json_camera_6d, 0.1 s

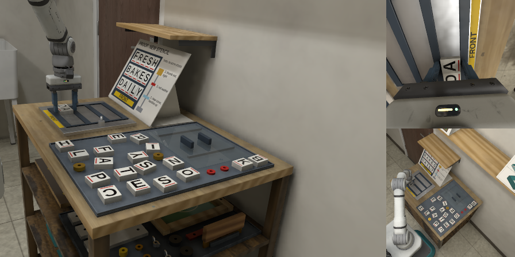R -469 -75 1236, -9 93 35, -79 14 -59, 56. Base. Camera 434, 9 -93 -35
{"arm": {"position": [-0.469, -0.075, 1.236], "rotation": [0.602, 0.327, -0.728, -0.794, 0.145, -0.591], "gripper": 0.056}, "base": [0.000, 0.000, 0.000]}

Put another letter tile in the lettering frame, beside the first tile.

{"arm": {"position": [-0.469, -0.075, 1.236], "rotation": [0.602, 0.328, -0.728, -0.794, 0.145, -0.591], "gripper": 0.062}, "base": [0.000, 0.000, 0.000]}
